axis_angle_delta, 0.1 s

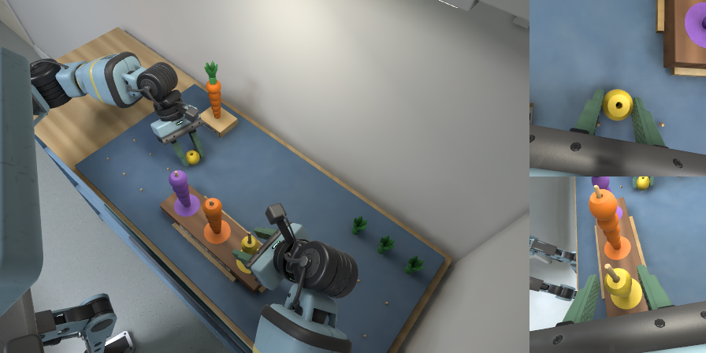R 561 -105 131, -26 67 -70, 93 36 -1, 51. L 553 217 30, 8 -46 -88, -98 -19 1, 37. Base. Camera 449 -342 774, 27 47 -84, 88 -47 3

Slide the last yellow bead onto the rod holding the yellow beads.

right position: 0.3 -0.7 0.8; rotation: 0.13 -0.11 -0.99 3.0
left position: 0.0 0.0 1.5; rotation: 0.66 0.58 0.49 0.1; gripper: 3.5
base: 0.0 0.0 0.0
